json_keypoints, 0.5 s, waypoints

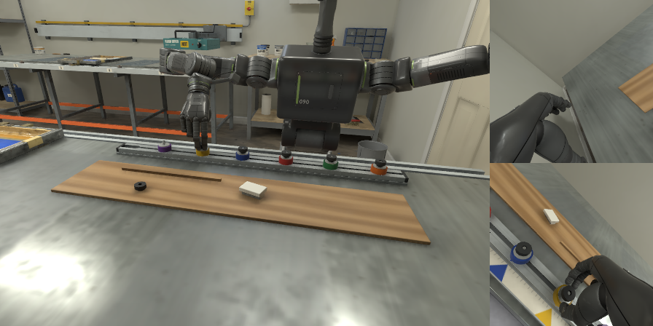R 471 -316 47, 0 -1 -100, 98 19 0, 30, tips 15 24 125, 23 69 125, 6 69 126, -10 40 66, -21 39 59. L 503 382 333, 0 0 -100, -100 0 0, 96, tips 15 12 123, 21 -106 124, 4 -106 125, -13 -107 122, -28 -104 102. Base. Camera 1186 -51 337, -89 -17 -42, -20 98 2
{"right": {"points": [470.6, -314.9, 166.6, 446.1, -320.5, 46.6, 495.3, -310.8, 46.6], "thumb": [14.9, 24.2, 124.5], "index": [23.4, 69.2, 125.2], "middle": [5.8, 69.4, 125.8], "ring": [-9.9, 40.3, 65.8], "little": [-21.4, 39.3, 59.5]}, "left": {"points": [503.5, 382.2, 453.3, 445.5, 381.6, 333.3, 561.5, 381.7, 333.2], "thumb": [15.1, 12.0, 123.1], "index": [21.1, -105.7, 124.2], "middle": [4.0, -106.2, 125.3], "ring": [-12.5, -106.9, 121.5], "little": [-28.1, -104.4, 102.2]}, "base": [0.0, 0.0, 0.000]}

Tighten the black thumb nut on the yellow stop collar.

{"right": {"points": [472.0, -317.2, 166.1, 449.2, -327.3, 46.1, 494.8, -306.3, 46.2], "thumb": [15.0, 24.1, 124.5], "middle": [5.8, 69.5, 125.8], "little": [-21.2, 39.3, 59.5]}, "left": {"points": [503.9, 382.1, 453.1, 445.9, 381.6, 333.1, 561.9, 381.7, 333.0]}}
